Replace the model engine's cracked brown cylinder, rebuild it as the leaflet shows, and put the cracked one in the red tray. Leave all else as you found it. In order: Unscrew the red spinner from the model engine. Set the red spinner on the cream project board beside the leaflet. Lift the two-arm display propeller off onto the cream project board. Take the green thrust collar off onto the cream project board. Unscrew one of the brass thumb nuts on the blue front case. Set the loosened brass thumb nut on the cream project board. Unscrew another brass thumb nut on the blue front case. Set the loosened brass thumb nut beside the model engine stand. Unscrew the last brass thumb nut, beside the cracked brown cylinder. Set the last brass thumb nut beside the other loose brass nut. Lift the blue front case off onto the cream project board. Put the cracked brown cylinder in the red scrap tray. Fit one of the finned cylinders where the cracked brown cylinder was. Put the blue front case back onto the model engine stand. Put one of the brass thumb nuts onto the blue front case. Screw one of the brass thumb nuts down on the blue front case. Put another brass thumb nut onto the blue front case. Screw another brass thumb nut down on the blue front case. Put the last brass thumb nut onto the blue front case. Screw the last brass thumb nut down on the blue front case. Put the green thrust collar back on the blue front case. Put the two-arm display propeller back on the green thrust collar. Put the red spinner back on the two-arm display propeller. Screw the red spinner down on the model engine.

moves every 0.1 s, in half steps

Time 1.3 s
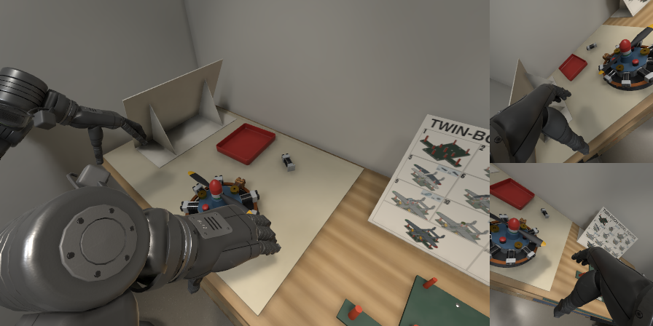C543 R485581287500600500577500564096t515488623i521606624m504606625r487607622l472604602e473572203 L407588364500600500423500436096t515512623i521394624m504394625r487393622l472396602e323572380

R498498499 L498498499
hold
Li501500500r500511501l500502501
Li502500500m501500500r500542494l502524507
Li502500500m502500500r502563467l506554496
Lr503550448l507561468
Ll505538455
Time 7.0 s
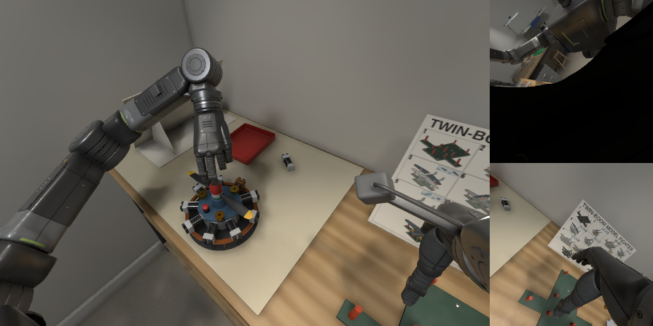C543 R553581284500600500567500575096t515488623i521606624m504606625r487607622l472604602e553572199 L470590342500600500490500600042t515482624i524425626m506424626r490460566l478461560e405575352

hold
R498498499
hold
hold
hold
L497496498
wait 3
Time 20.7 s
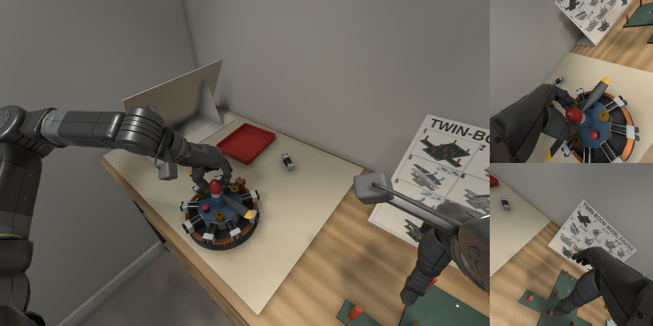C543 R552581284500600500567500575096t515488623i521606624m504606625r487607622l472604602e553572199 L470603342500600500411500454023t514473624i524435625m506435625r490460560l479460555e372559347

L500498497501392498500
L500498497503390500500r500499498l500499498
L501498498502386501500e605444476
L501498498502386501500r499499498l500499498
L501498498502388501500e602452461
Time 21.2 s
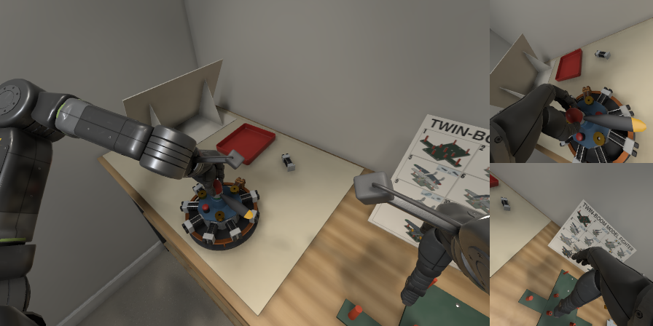C543 R553581284500600500566500575096t515488623i521606624m504606625r487607622l472604602e554572199 L470603342500600499496499400023t514473624i524435625m506436625r490458557l478458552e394545343

L501498498502388501500e597450452
L500498500502388501500e590452444
L500498500502390501500t503489498i499505499m500505499r500499500e580468451
L500496500501408498500t501496499i500502499m500502499
L500498500501432498500t500501500i500499500m500499500r500501500e540492475
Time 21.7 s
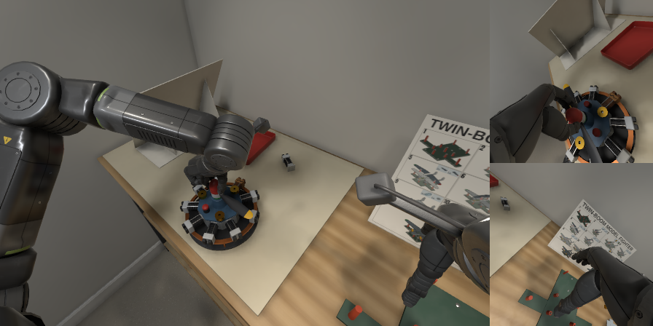C543 R553581284500600500567500575096t515488623i521606624m504606625r487607622l472604602e553572199 L470603342500600500577500436024t513473624i524434626m506434626r490457556l478458551e414537332

L499498502500462500500t500502500i500499500r500501500
Lt501502500i500498500m500499500
Lt501502500i500498500m500498500
Lt501505500i500494500m500494499r500500501l500501501
Lt501504500m500494499r500501504
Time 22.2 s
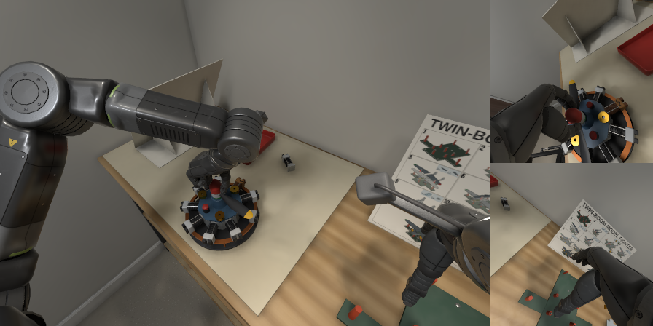C543 R553581284500600500567500575096t515488623i521606624m504606625r487607622l472604602e553572199 L471603342500600500586500450032t513477624i524431626m506431625r490458556l478458551e417536330

Lt501502500m500496500l501502505
Lt501500500i499499500r500501507l501501503
L497498498501512498500l501501506
L497500498501532498500r500500504
L496500499500560500500r500500502l500501504
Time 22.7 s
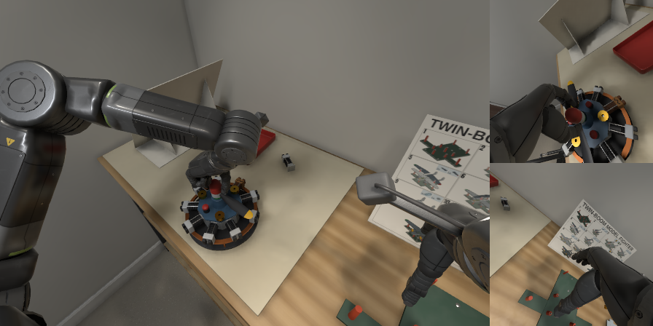C543 R553581284500600500567500575096t515488623i521606624m504606625r487607622l472604602e553572199 L471603342500600500584500445038t514479624i524427626m506427625r490460564l479460557e416535330

L497500500500586500500r500500502e449490510
L497498500500604500500
L497496498500610500500
L496496499500612500500e406516532
L497498500500610500500
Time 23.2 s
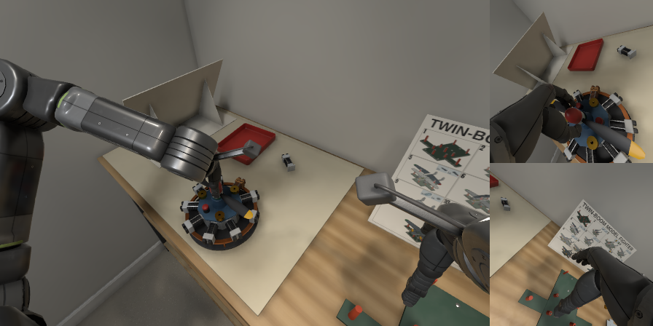C543 R553581284500600500566500575096t515488623i521606624m504606625r487607622l472604602e553572199 L471603342500600500508500400037t515479624i523427626m506427625r490460566l478461560e398536335

L497498500500612500500e396542535
L497500500500610500500
L497498500500608500500
L497500500498604499500e419566525
L498498499498600499500
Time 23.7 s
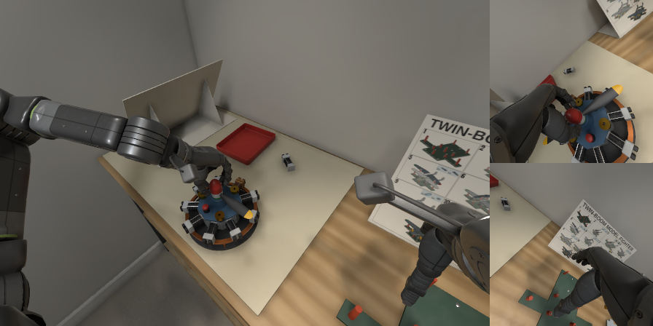C543 R553581284500600500566500575096t515488623i521606624m504606625r487607622l472604602e553572199 L470603342500600500423500436037t515479624i523427626m506427625r490460566l478461560e374549343

L498498499500596500500
L498498499500596500500
L500498500500598500500e498576529
L500498500500600500500t500499500i500502500m500502500e524584534
L497502500500602500500t500495500i500506500m500505500
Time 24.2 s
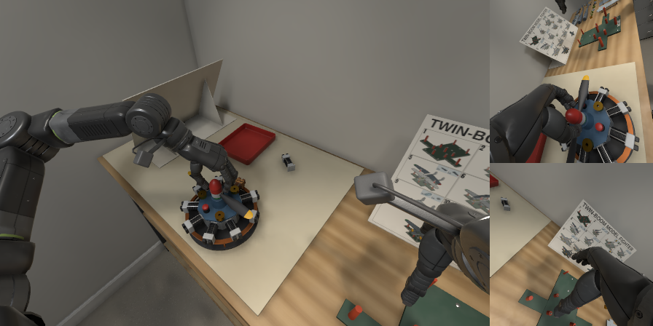C543 R553581284500600500567500575096t515488623i521606624m504606625r487607622l472604602e553572199 L471603342499600500401499516037t515479624i523427626m506427625r490460566l478461560e371566349

L498500499500606500500
L500498497498594499500t500496500i500506500m500505500
L500496497498572499500t500496500i500506500m500505500
L498498499501524498500t500501500i500503500m500505500
L497498498503478500500i500501499m500505500e482490496
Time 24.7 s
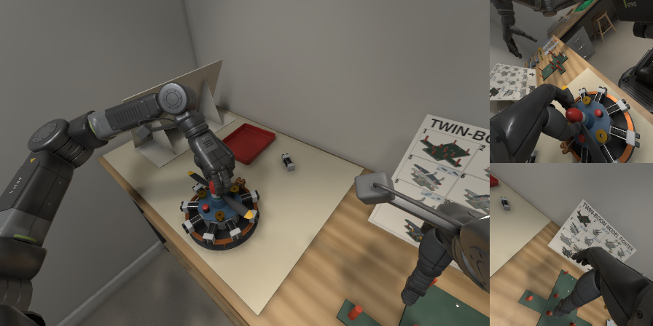C543 R553581284500600500567500575096t515488623i521606624m504606625r487607622l472604602e553572199 L471603342500600499432501573026t515475625i524434626m506435625r490460566l478461560e382573353

L496498499502434501500t500494499i500504499m500501499r500500499
L496498499500406500500t501488498i499507498m500503498r500500497l501499498
L497498500500394500500t502484496i499509498m499506497e442474483
L498498499501396498500m499508497r500500497l501499497
L500498497501398498500t503487497r500500497
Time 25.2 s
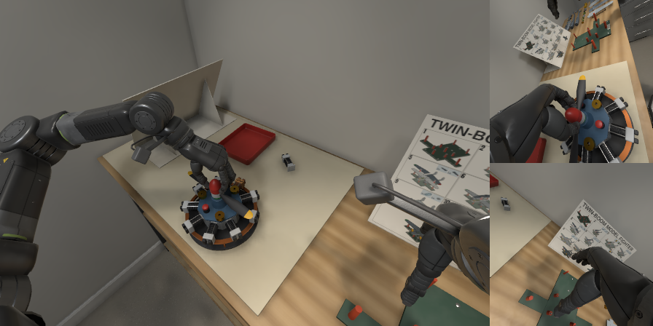C543 R552581284500600500567500575096t515488623i521606624m504606625r487607622l472604602e553572199 L470603342499600500400499508024t514473624i524435626m506435625r490460563l479460557e370567349

L498498499501400498500r500500497l500500498
L498498499500400500500r500500497l500500498e523452490
L500498497500396500500
L500498497500392500500t503487497m500506498r500499497l500499498
L500498497500390500500e585440486
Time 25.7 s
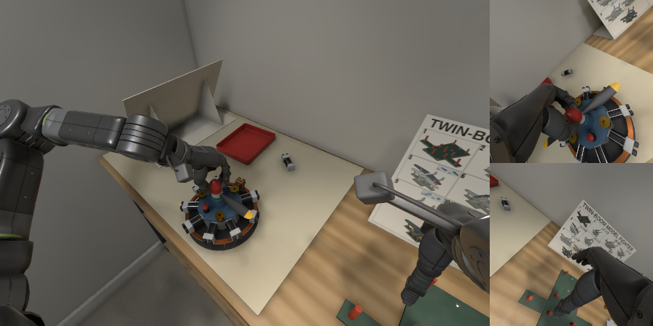C543 R553581284500600500567500575096t515488623i521606624m504606625r487607622l472604602e553572199 L470603342500600500431500427023t514474624i524435626m506435625r490460559l479460554e377556347

L500498497500388500500r500499498l500499498
L500498497500388500500e602446474
L500498497500388500500r500499498l500499498
L500498497500390500500e599452458
L500498497499388502500e595444445
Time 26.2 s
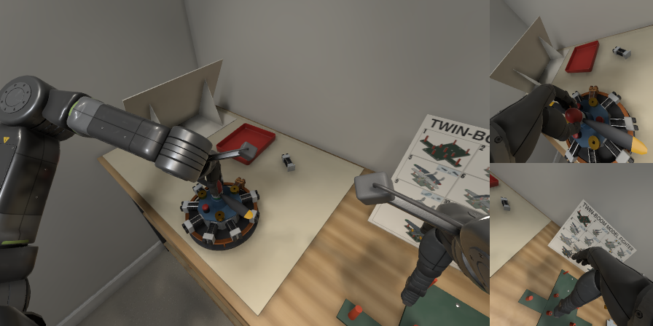C543 R553581284500600500567500575096t515488623i521606624m504606625r487607622l472604602e553572199 L470603342501600500521500402023t514474624i524435626m506435625r490458556l478458551e401543341

L500498497499388502500e587448439
L498498499500394500500t502492498i499505498m500504498r500499500e576468448
L498498499500416500500t500499500i500501500m500501500r500499500
L498498499498452499500t500501500i500499500m500499500r500501500
L498498499498500499500t500501500i500499500m500499500r500501500
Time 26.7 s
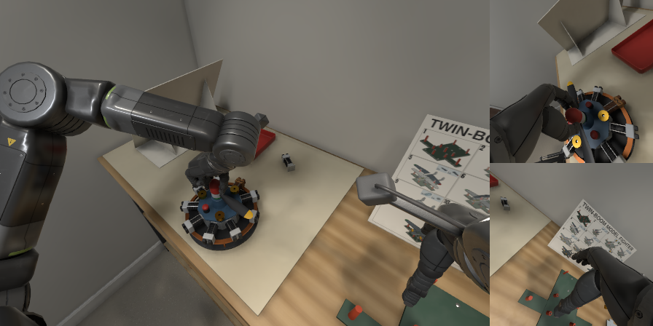C543 R553581284500600500567500575096t515488623i521606624m504606625r487607622l472604602e553572199 L470603342500600501583500445026t513475624i524434626m506434626r490458556l478458551e416536331

L498498499498544499500t501502500i500498500m500498500e478492503
L498498499500582500500t501503500i500497500m500498500
L498498499500602500500t501505500i500493500m500494500r500501502l500501502
L498498499500610500500t501503500m500494499r500501506l500501503e419502525
L497498500500610500500i499497500l501502506
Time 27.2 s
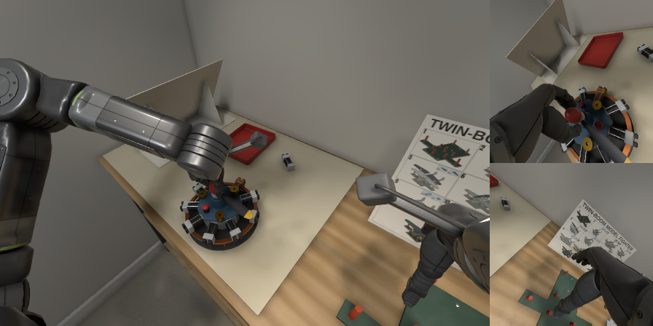C543 R553581284500600500567500575096t515488623i521606624m504606625r487607622l472604602e553572199 L471603342500600500531500405037t514479624i524427626m506428625r491459559l478459553e403535334

L496498499500610500500m500499500l500501504
L496498499500610500500r500500502l500500503e396542535
L497500500500610500500r500500502l500500502
L498498499500608500500e404558528
L497498500500608500500r500500502
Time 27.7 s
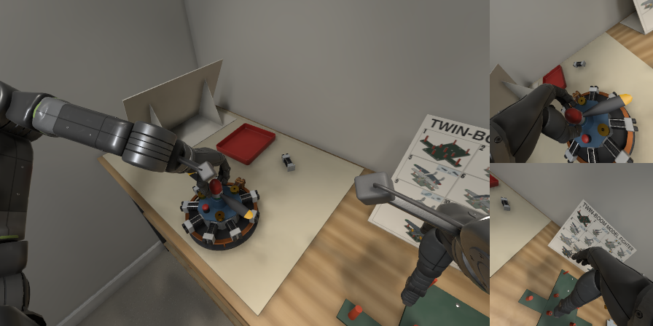C543 R553581284500600500566500575096t515488623i521606624m504606625r487607622l472604602e553572199 L471603342500600500439500421038t515480624i523427626m506427625r490460564l478460558e379546342

L497498500498606499500r500500502l501500501
L497500500498600499500
L500498500498596499500l500501501
L501498498500596500500l500501501e499566524
L498498499500598500500t500499500i500503500m500501500e525582533
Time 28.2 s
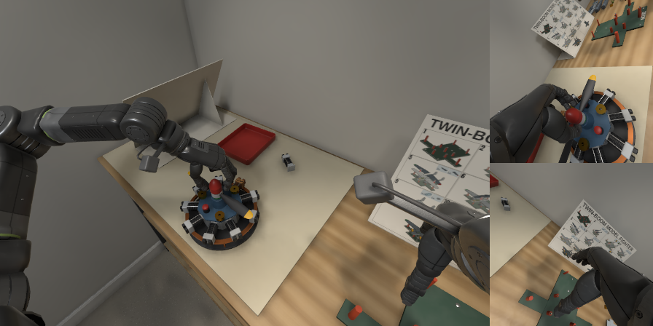C543 R552581284500600500567500575096t515488623i521606624m504606625r487607622l472604602e553572199 L470603342500600500401500488038t515480624i523427626m506427625r490460565l479461559e369562348

L497500500500604500500t500495500i500507500m500505500
L497500500500606500500
L500498497501596498500t500495500i500507499m500505500
L501498496500574500500t500496500i500502499m500505500
L500498497500546500500t500499500m500505500e538502504
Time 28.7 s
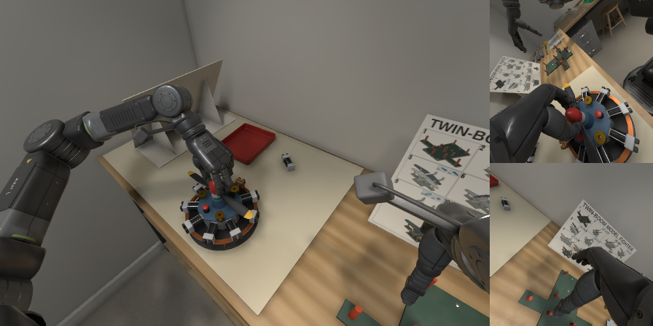C543 R553581284500600500567500575096t515488623i521606624m504606625r487607622l472604602e553572199 L470603342500600500429500571026t515475625i524434626m506433625r490460566l479461560e381573353

L498498499500520500500t500501500m500505500
Lt500495499i500503500m500500499
Lt500490498i499506499m500502498r500500498l500500498
Lt501488497m500503498r500500497l501500497
L498498499500494500500m500504499
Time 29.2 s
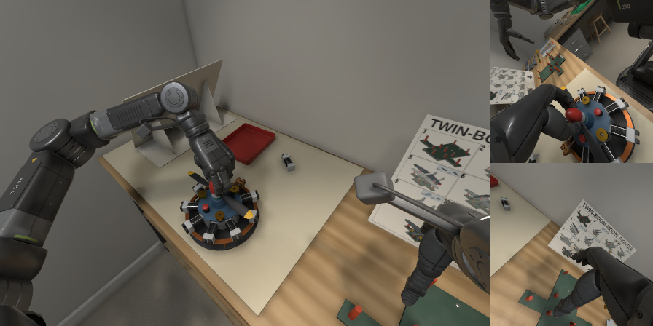C543 R553581284500600500567500575096t515488623i521606624m504606625r487607622l472604602e553572199 L470603342500600500436500577024t515474624i523434626m506435625r491460564l479461558e383573353

L498496499500474500500i499507499m500505499r500500497l501499497
L498496499500450500500r499500497
L497496500503420500500t501489497i499506498l500500498e440482489
L496496499503400500500m500505498r500500497l500500498
L497496498501396498500t502488498i499507498l500500498
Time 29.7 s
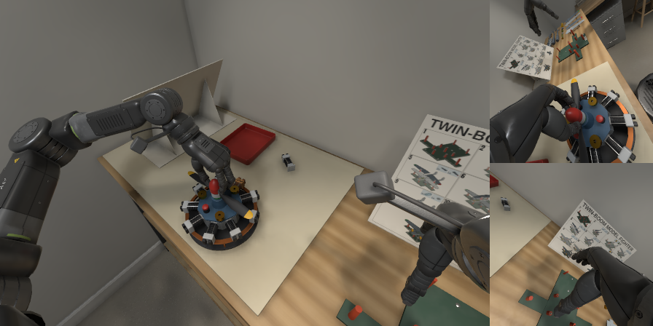C543 R553581284500600500566500575096t515488623i521606624m504606625r487607622l472604602e553572199 L470603342499600501406499535024t514473624i524434625m506435625r490460560l479460554e373570351

L498496499498398499500t502487497i499508498m500506497r500499497l500499498
L498496499500400500500t503486497m500507497l500499498e487462487
L498496499500400500500i499508498
L500496497500400500500r500499499l500499499
L500496497500396500500e553444491
